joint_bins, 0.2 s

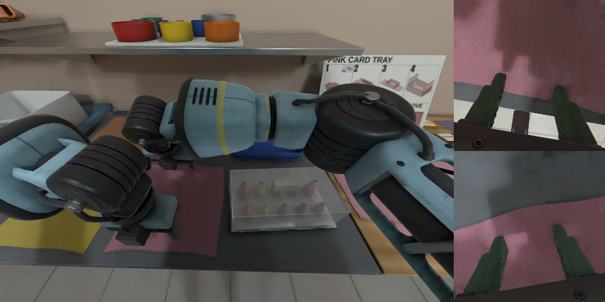R joints 130 -11 -97 76 -100 84 90, 511 145 46, 34 -1 -94, -2 -100 0, 50. L joints 122 44 -85 141 -85 92 -82, 323 150 39, 0 -1 -100, 0 -100 1, 50. Torso joints 349. Base. Head 2 44. Camera 216 2 393, 72 2 -70, 3 -100 0

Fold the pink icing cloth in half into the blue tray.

124 128 124 128 124 125 129 115 123 129 124 129 120 126 126 117 128 128 128 128 128 128
